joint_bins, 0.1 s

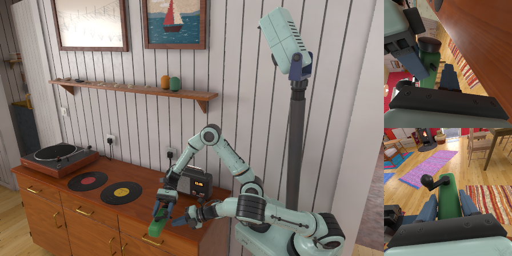R joints 48 14 -2 115 -109 -64 -145, 335 -363 116, 70 57 -44, 63 -77 1, 54. L joints -34 65 31 109 -151 62 -147, 280 -335 66, 66 -63 -41, -30 28 -91, 0. Torso joints 287. Camera 780 480 863, -56 -76 -32, -80 59 0

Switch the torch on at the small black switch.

128 128 128 128 128 128 128 119 127 126 129 129 130 128 127 1 128
